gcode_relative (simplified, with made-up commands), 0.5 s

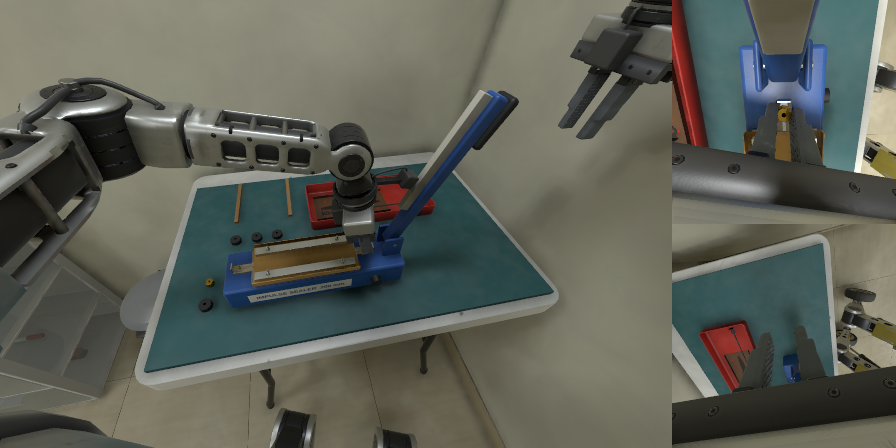R 532 -284 324, 0 0 -100, -94 -34 0, 24. L 439 4 106, 6 -20 -98, -99 -11 -4, 14. Base. Head 9 47. Camera 119 13 495, 67 11 -73, 16 -99 0

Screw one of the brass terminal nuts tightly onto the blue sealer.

T2 G91 G1 X0.0 Y0.0 Z0.0 A9.3 B-7.9 C-60.8 S0.4
